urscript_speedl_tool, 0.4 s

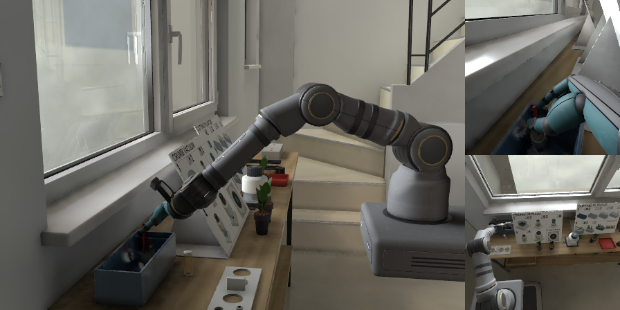R -209 394 1179, -73 68 4, 8 2 100, 11, tips 13 23 105, 13 56 106, 6 36 62. Base. Camera 487, 0 18 98, 100 0 0

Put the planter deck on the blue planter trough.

speedl(in_tool([0.052, -0.002, -0.146, 0.00, 0.00, 0.00]), a=5)
rq_move(222)
set_thumb([0.000, 0.000, 0.000])
set_index([0.000, 0.000, 0.000])
set_middle([0.000, 0.000, 0.000])
set_base([0.000, 0.000, 0.000])
